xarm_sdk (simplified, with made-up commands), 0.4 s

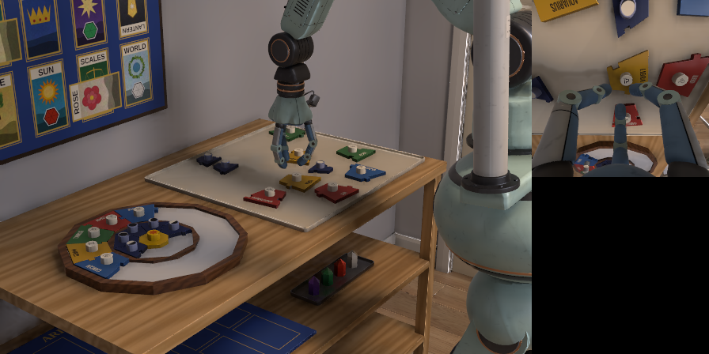R 476 3 65, 0 1 -100, -87 49 0, 30, tips 0 -23 147, 20 11 147, -20 12 147. Base. Camera -548 1357 707, 58 -72 -37, -78 -62 -1
arm.set_servo_cartesian([476.1, 3.4, 64.5, 179.9, 0.7, -119.3])
arm.set_gripper_position(182)
arm.move_thumb(0.0, -23.2, 146.8)
arm.move_index(20.2, 11.4, 146.6)
arm.move_middle(-20.2, 11.7, 147.1)
base.move(0.0, 0.0, 0.0)

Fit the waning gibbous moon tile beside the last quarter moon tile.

arm.set_servo_cartesian([469.7, -93.0, 56.0, 179.9, -0.1, -120.9])
arm.set_gripper_position(183)
arm.move_thumb(0.0, -23.3, 146.8)
arm.move_index(20.2, 11.2, 146.7)
arm.move_middle(-20.7, 11.4, 147.0)
base.move(0.0, 0.2, 0.0)
